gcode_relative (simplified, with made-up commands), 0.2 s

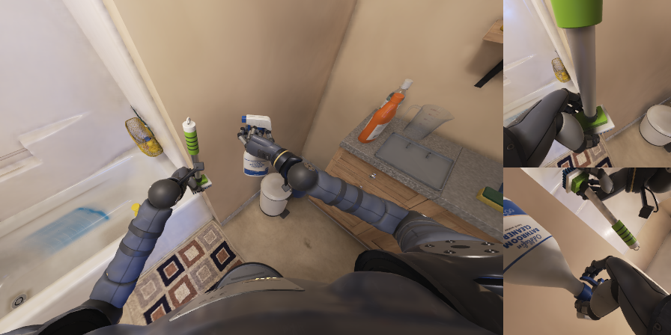R 537 -102 1135, 99 -14 0, 14 99 0, 46, tips 16 17 124, 25 76 125, 8 80 125, -10 43 56, -22 42 51. L 480 133 959, 16 -33 -93, -90 -43 0, 48, tips 15 -14 124, 21 -78 125, 3 -77 125, -13 -77 121, -28 -89 109. Base. Head -10 54. Camera 124 -13 1511, 58 -10 -81, -17 -99 0

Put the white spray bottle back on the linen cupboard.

T1 G91 G1 X0.0 Y0.0 Z0.0 A0.0 B0.0 C0.0 S30.8
T2 G91 G1 X0.0 Y0.0 Z0.0 A0.0 B0.0 C0.0 S33.1
M100 (base) 0.0 0.0 -7.4
